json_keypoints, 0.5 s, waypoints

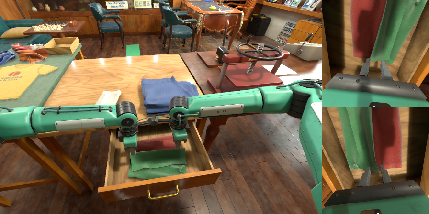R 505 -134 742, -4 -1 -100, 100 2 -4, 31. L 505 57 740, -2 0 -100, -100 -2 2, 31. Base. Head -8 42. Camera 138 -12 1308, 73 -10 -67, -14 -99 0
{"right": {"points": [510.0, -133.2, 861.6, 480.0, -134.6, 742.7, 530.4, -133.4, 740.6]}, "left": {"points": [507.4, 56.1, 860.2, 479.2, 56.1, 740.9, 529.9, 57.1, 739.7]}, "base": [0.0, 0.0, 0.000], "head": [-0.140, 0.734]}

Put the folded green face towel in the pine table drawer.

{"right": {"points": [506.6, -134.5, 872.6, 474.9, -135.3, 754.1, 525.3, -134.2, 751.4]}, "left": {"points": [503.7, 56.8, 870.8, 473.8, 56.3, 751.9, 524.4, 57.4, 750.0]}, "base": [-0.2, -0.1, 0.000]}
